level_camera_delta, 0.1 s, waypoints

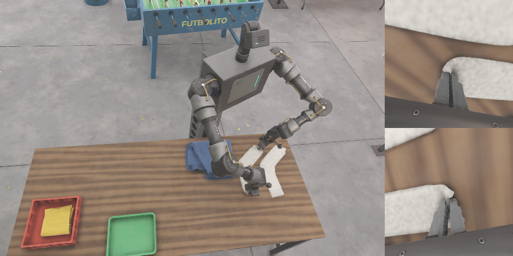R 468 1424 543, 16 98 10, 15 8 -99, 6. L 570 1424 848, -15 99 5, -71 -7 -70, 3. Base. Camera 2239, 6 82 57, 100 -8 0

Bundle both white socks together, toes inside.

R500503500500500500501 L501502501500500500498 B500500500
